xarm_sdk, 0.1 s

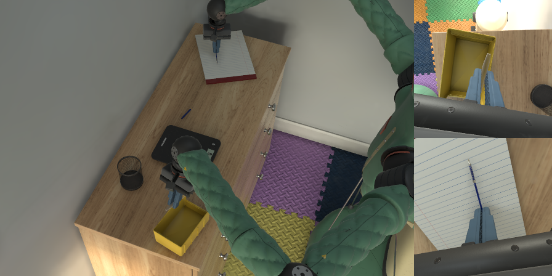R 874 -322 43, 0 1 -100, 91 41 0, 1. L 721 485 147, 10 33 -94, 96 -26 1, 8. Camera 344 1249 1569, 21 -58 -79, -93 -36 2
right.set_servo_cartesian([873.7, -321.6, 43.3, 179.7, -0.7, 113.9])
right.set_gripper_position(11)
left.set_servo_cartesian([720.9, 484.9, 146.5, 179.7, -19.9, 74.8])
left.set_gripper_position(63)

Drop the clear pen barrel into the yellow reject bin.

right.set_servo_cartesian([872.3, -330.1, 24.3, 179.9, 0.4, 114.9])
right.set_gripper_position(1)
left.set_servo_cartesian([701.2, 513.3, 146.9, 180.1, -18.3, 74.6])
left.set_gripper_position(1)
